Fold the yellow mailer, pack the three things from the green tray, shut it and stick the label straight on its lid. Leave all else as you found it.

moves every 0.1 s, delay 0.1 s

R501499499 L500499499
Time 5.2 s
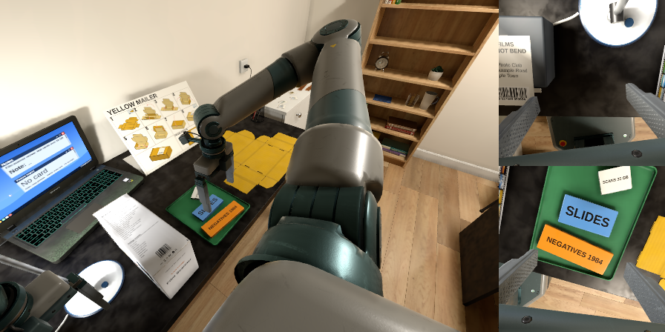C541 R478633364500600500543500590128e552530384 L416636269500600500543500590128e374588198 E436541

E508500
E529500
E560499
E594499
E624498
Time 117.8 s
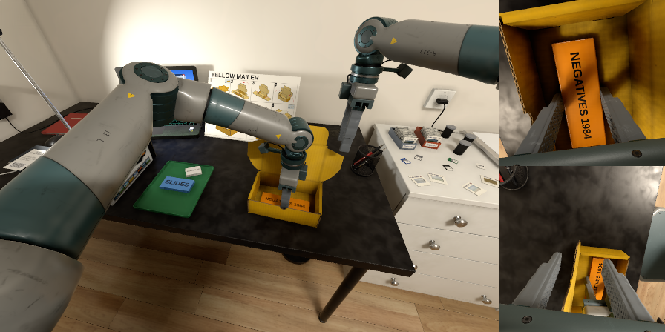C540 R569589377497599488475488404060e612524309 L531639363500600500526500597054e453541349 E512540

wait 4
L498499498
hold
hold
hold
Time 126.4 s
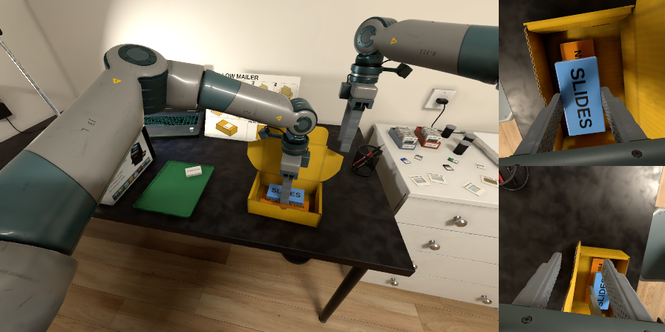C540 R569589377497599488475488404060e612524309 L531630363500600500526500597055e451536348 E512540

L500522500
hold
hold
hold
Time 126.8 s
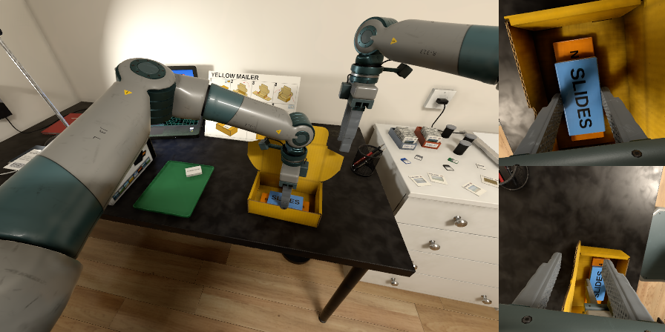C540 R569589377497599488475488404060e612524309 L531636363500600500526500597055e452539349 E512540

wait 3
L498499500
hold
hold
L498500499
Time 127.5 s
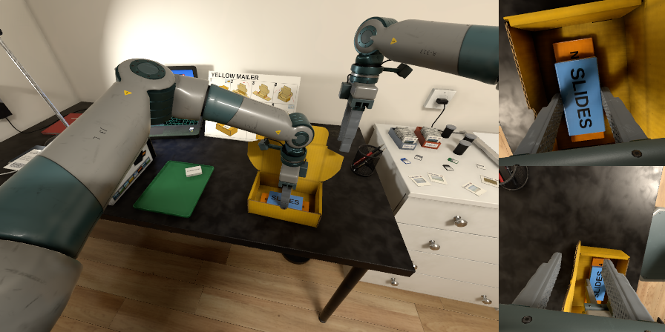C540 R569589377497599488475488404060e612524309 L531636363500600500526500597055e452539349 E512540

hold
hold
hold
L499499499500500500510
hold
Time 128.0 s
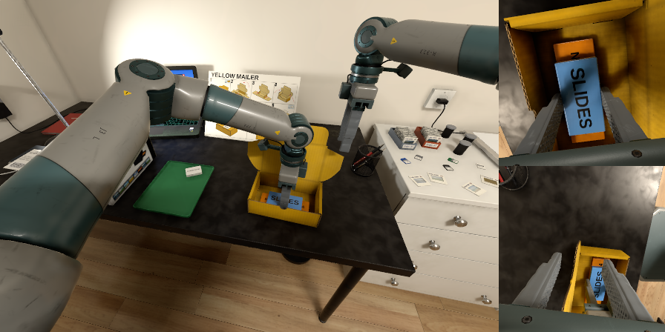C540 R569589377497599488475488404060e612524309 L530636363500600500526500597065e451539349 E512540

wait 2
L500495499e502496499
L499478497
L496459496
L483446496
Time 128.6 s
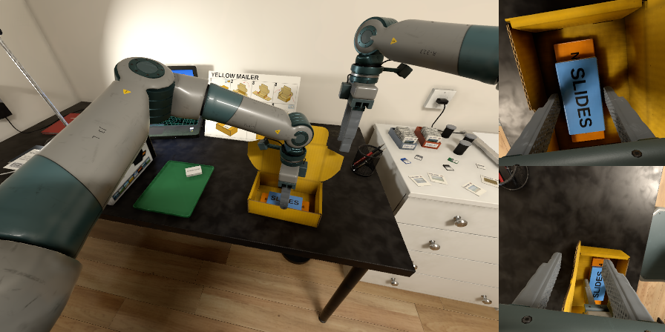C540 R569589377497599488475488404060e612524309 L530635363500600500526500597065e452538349 E512540

L467444499
L446457504
L430471509e434483492
L420484514
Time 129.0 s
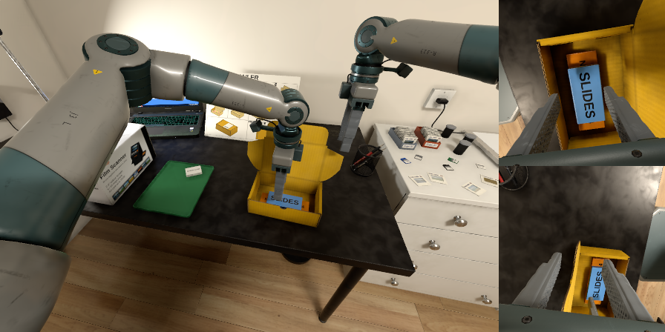C540 R569589377497599488475488404060e612524310 L520618363500600501526499597065e437527346 E512540

L417490518500499500500
L417495525500494501500
L420499532500488501500e440506486
L424502541500482501500e449510487
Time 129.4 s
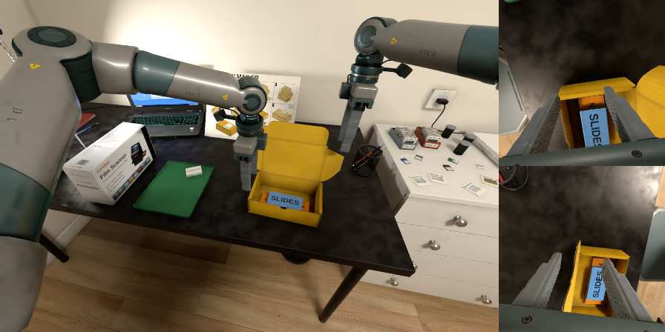C540 R569589377497599488475488404060e612524309 L496615369500600501523499597065e414527342 E512540

L428505547500479501490e458511488
L430507550500477501500e466513490
L431508552500476501500e472515492
L431510552500476500500e478514494
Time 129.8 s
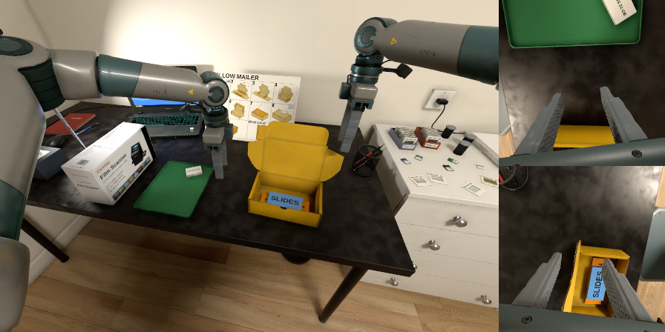C540 R569589377497599488475488404060e612524309 L473617383500600500502500600055e402530338 E512540

L433511551500476500500e483516496
L439513546501478500500
L449513538501482501500
L466510525501488501500
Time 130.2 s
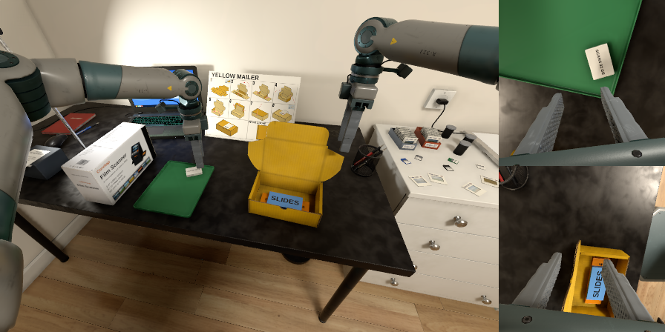C540 R569589377497599488475488404060e612524309 L455620397501600499479501598055e397534336 E512540

L482505514
hold
hold
hold
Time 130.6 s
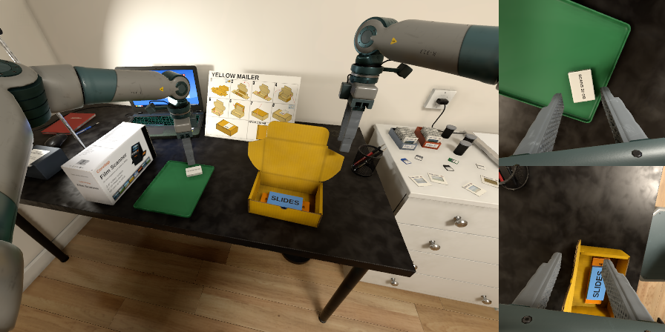C540 R569589377497599488475488404060e612524309 L446623403500600500469500595055e396536336 E512540

hold
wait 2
L503498498
hold
hold
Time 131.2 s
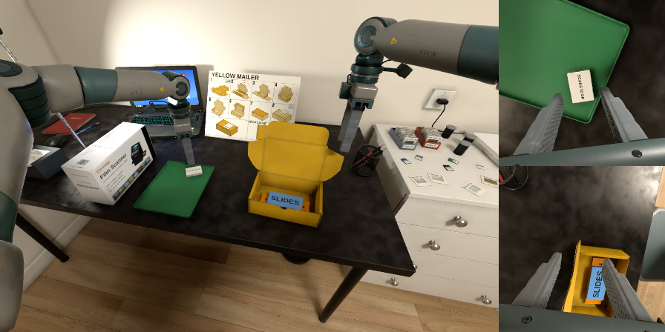C540 R569589377497599488475488404060e612524309 L447623403500600500469500595055e396536336 E512540

hold
hold
L501513499500499500500
L501527498
L501536497
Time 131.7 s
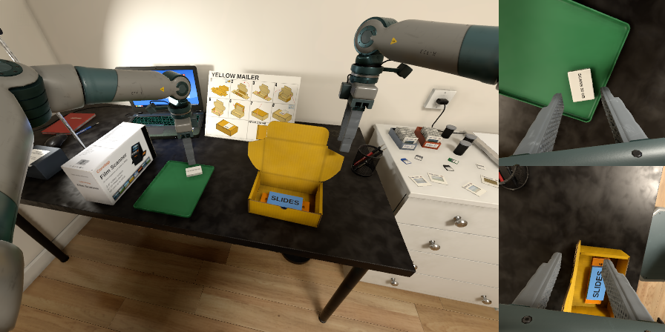C540 R569589377497599488475488404060e612524309 L447624403500600500469500595055e397538337 E512540

L501536498500499500500
L501531498
L501526498
L501517498
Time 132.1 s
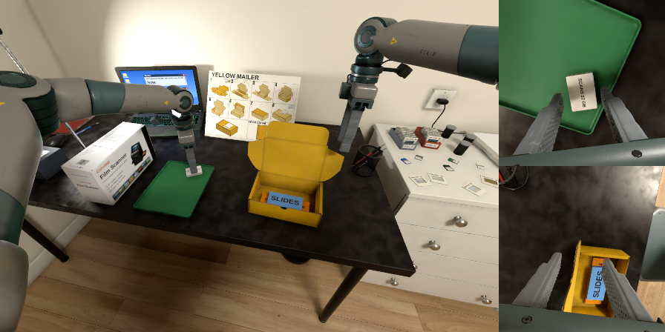C540 R569589377497599488475488404060e612524309 L447634403500600500468500595055e397542338 E512540

L501509498500500500496
L500503499
L500500499501500500496
hold
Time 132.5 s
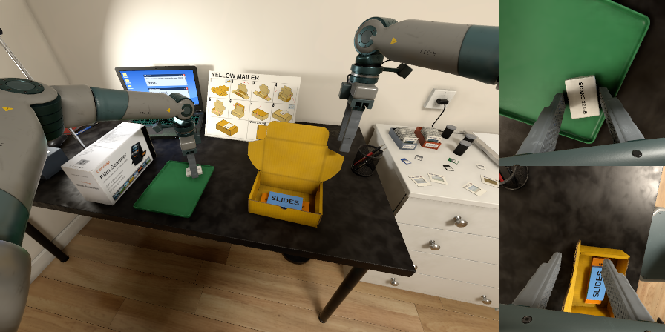C540 R569589377497599488475488404060e612524309 L447639403500600500468500595051e397544338 E512540

L501499499500500500496
hold
L501498499500500500496
hold
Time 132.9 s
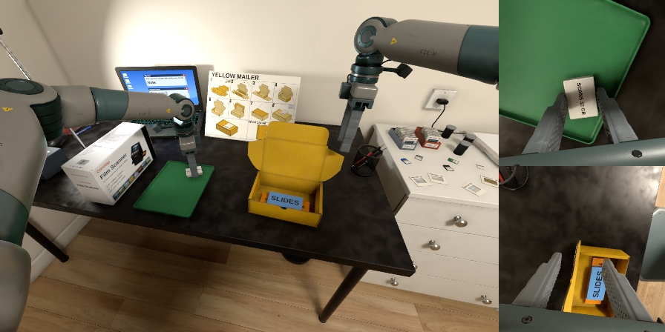C540 R569589377497599488475488404060e612524309 L447639403500600500468500595043e397545338 E512540

L500498499500500500496
hold
hold
hold
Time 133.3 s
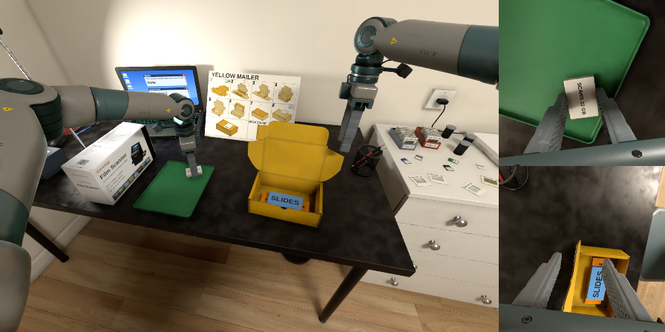C540 R569589377497599488475488404060e612524309 L447639403500600500468500595041e397545338 E512540

L502486498
L504472496501501500500e501486499
L512454490501506500500e501475497
L521444482500512500500e503469496
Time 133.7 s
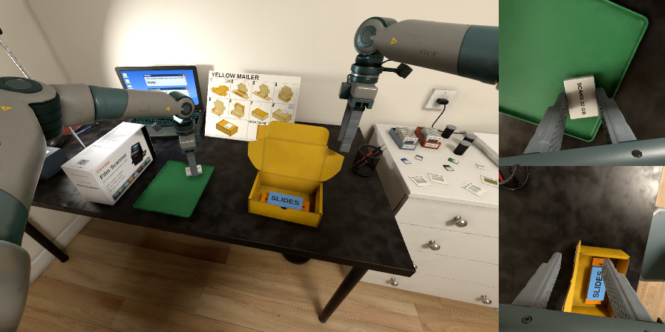C540 R569589377497599488475488404060e612524309 L448636402500600500468500595041e397543338 E512540

L535441471500518500500
L546446463500521500500
L557461454500523501500
L563477449499523501500
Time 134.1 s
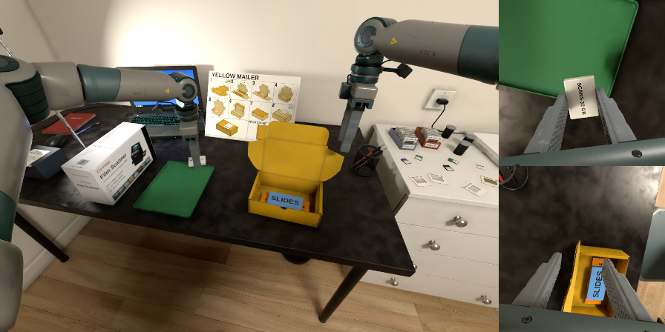C540 R569589377497599488475488404060e612524309 L458618395500600501486499599041e398531336 E512540

L567490445499522500500e530487510
L569495445499522500500
L571499447499522500500
L574500450499521500500
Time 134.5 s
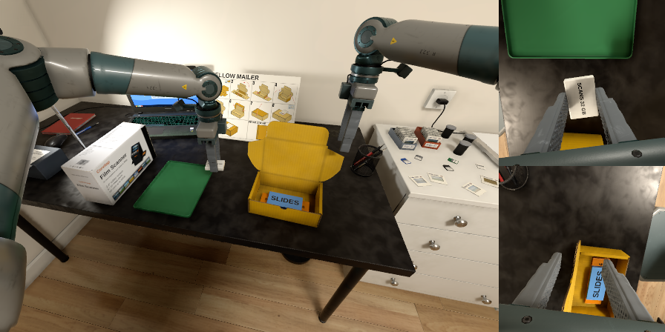C540 R569589377497599488475488404060e612524309 L476614381499600501506499600041e404528338 E512540

L578503457499515499500e560497517
L581504465
L584506472
L585508478
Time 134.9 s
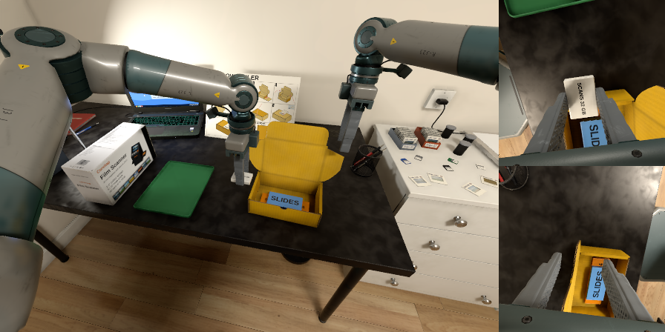C540 R569589377497599488475488404060e612524309 L499615368499600500525500597041e421526343 E512540

L579513484
L568521489
L548530495e550522505
L528538500e533523504
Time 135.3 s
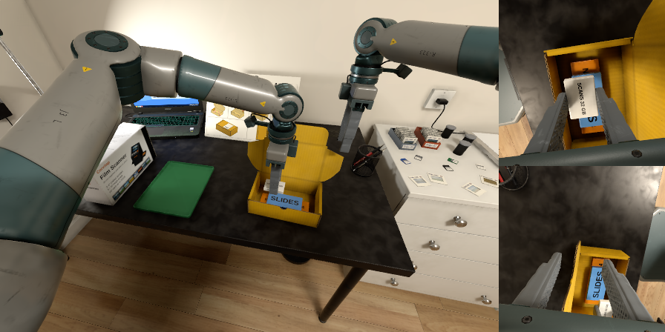C540 R569589377497599488475488404060e612524309 L523619363499600499525501597041e443529347 E512540

L512537502e518523504
L504532502
L500520501
hold
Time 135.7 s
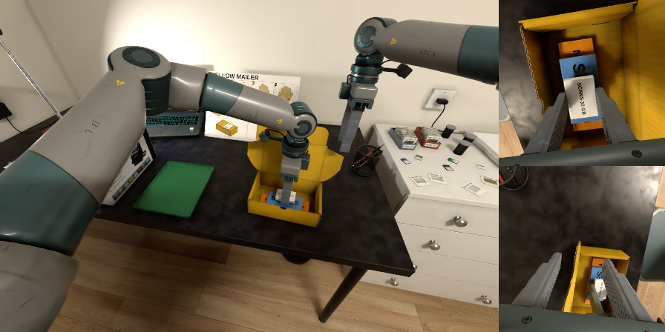C540 R569589377497599488475488404060e612524309 L531631363500600500525500597041e452536348 E512540

hold
hold
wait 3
L499500499
L498500499
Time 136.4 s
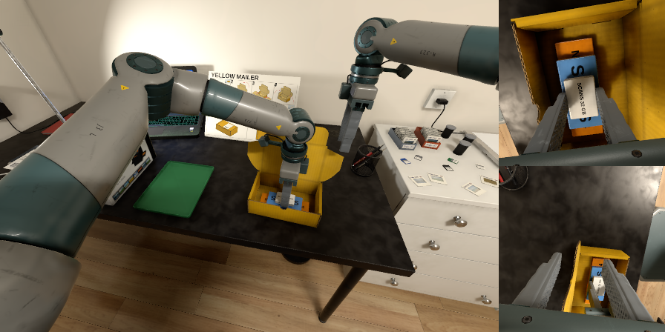C540 R569589377497599488475488404060e612524309 L531633363500600500525500597041e452537348 E512540

hold
hold
hold
hold
L499499500501500500510
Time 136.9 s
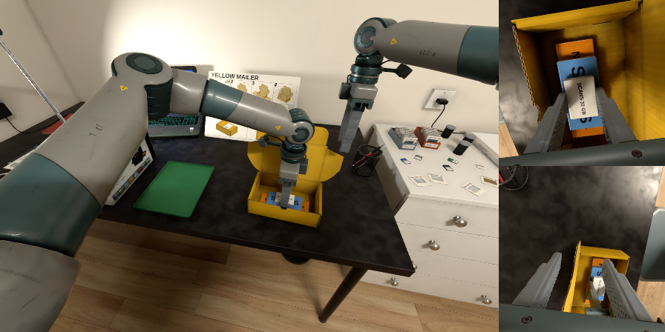C540 R569589377497599488475488404060e612524309 L530633363500600500525500597041e451537348 E512540

hold
hold
L499499499500500500500
L499487498
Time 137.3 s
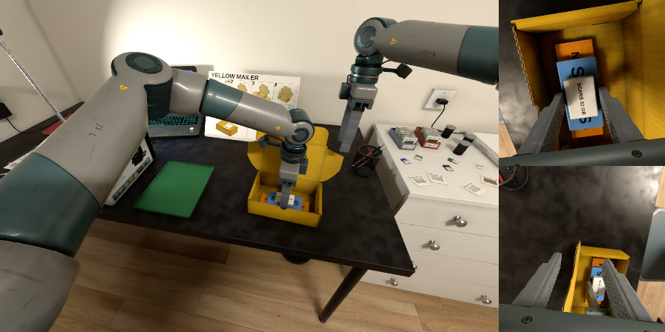C540 R569589377497599488475488404060e612524309 L530633363500600500525500597051e451537348 E512540

L499467495
L493446498
L482433504499500501500
L468430516497500501500
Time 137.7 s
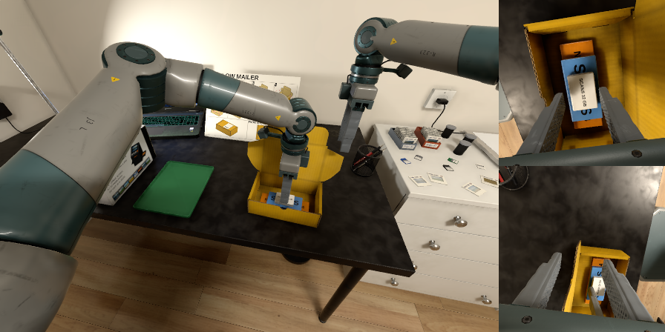C540 R569589377497599488475488404060e612524309 L529624363500600500525500597051e450533348 E512540

L456434527496500501500
L447439535495500501509
L443443539495500501500e464482492
L444446544495500502500
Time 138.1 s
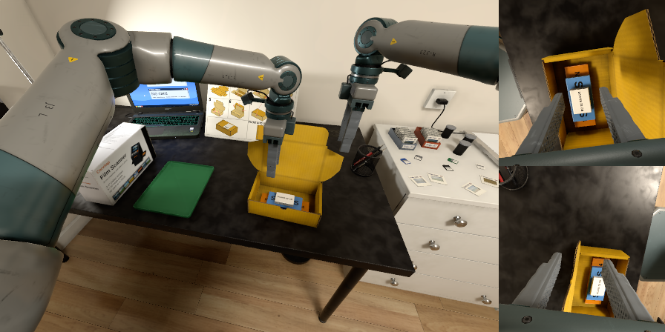C540 R569589377497599488475488404060e612524309 L517604371499600497525504597060e439524345 E512540

L450450549495500502500
L467461552495500502500
L490479552495500502500
L506493542
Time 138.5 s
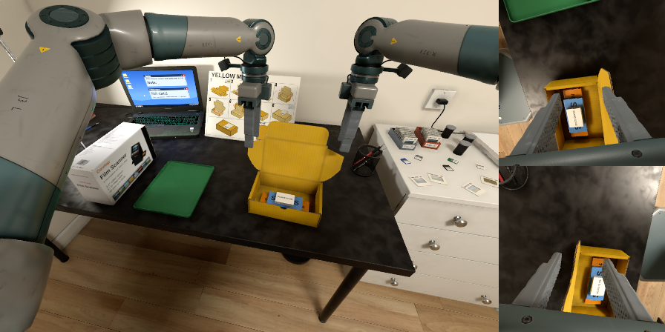C540 R569589377497599488475488404060e612524310 L503589386498600491525509596060e433520343 E512540

L510501527
L507501512
hold
hold
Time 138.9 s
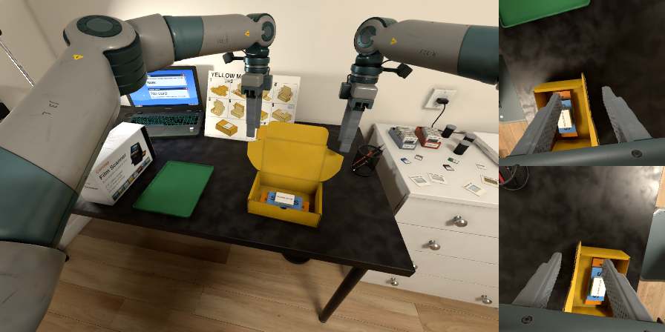C540 R569589377497599488475488404060e612524309 L504588394497599488525512596060e442523345 E512540

hold
hold
hold
hold
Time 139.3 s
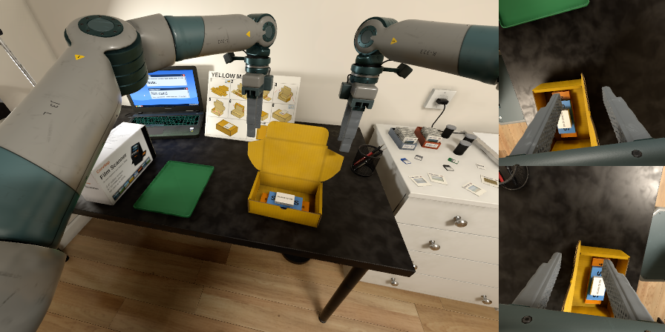C540 R569589377497599488475488404060e612524309 L505589395497599489525512596060e443523345 E512540

hold
L501500499
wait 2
L500499499
hold
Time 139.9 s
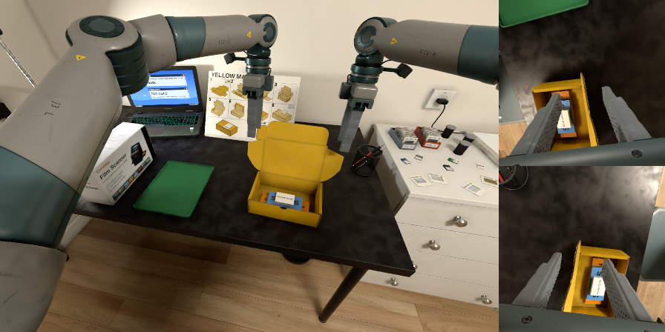C540 R569589377497599488475488404060e612524309 L505589395497599489525512596060e443523345 E512540

hold
R499515497 L499514496
R498531496 L498530495
R498544495 L498544493
R498546496 L498546494
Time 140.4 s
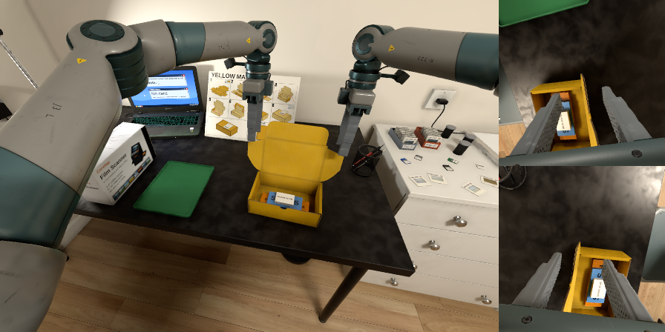C540 R569594376497599488475488404060e613525310 L505594394497599489525512596060e443524346 E512540

R498534497 L498534495
R499519497500500500460 L498519496500500500460
R499506498500500500460 L499507497500500500460
R500500498500500500460 L500501498500500500460
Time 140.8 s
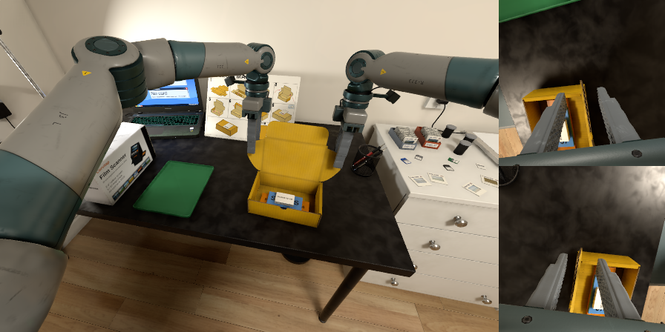C540 R568604375497599488475488404028e614531310 L504604393496599489525512596031e440530347 E512540

R500499499500500500480 L500499498500500500480
L500499499
hold
hold
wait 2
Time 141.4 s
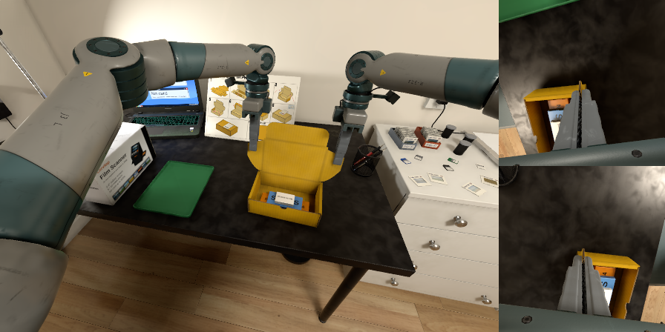C540 R569604376497599488475487404002e614532310 L504604393496599488525512596002e440530347 E512540

R498499499
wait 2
R497499496500510498500 L499499496501491501500
R496499493500520497500 L499499493501480502500e499494498
R494498489500532496500 L499498489502468503500
R492498487501541495500e501487496 L500498486503459504500
R489498486501548494500 L501498483504452504500
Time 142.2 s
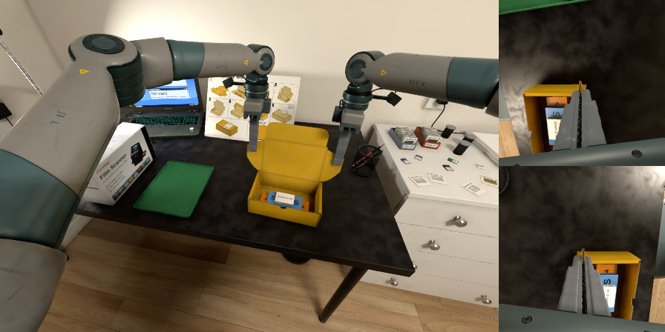C540 R568604374497599489456489411002e615530309 L504604391497599489505511599002e438527346 E512540

R487498486502552494500 L503498481505447504500
R485499486502555494500 L505499480505445503500
R483499487503556495500 L508499480506444503500e498480493
R483500489503556495500 L510500482505445502500e503479493
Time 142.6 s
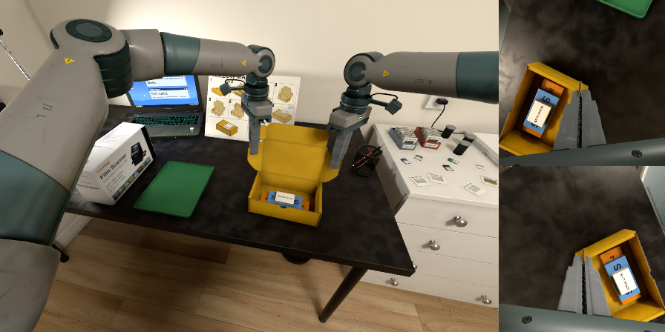C540 R565604370498600492420493440002e616525307 L505604387498600492459506591002e436523345 E512540

R483500491503554496500 L511500484505446501500e506479493
R483501493506551497500 L511501485506449500500e504481493
R484503492509546497500 L510502485509453498500
R486505490515537497500 L507505484515463495500
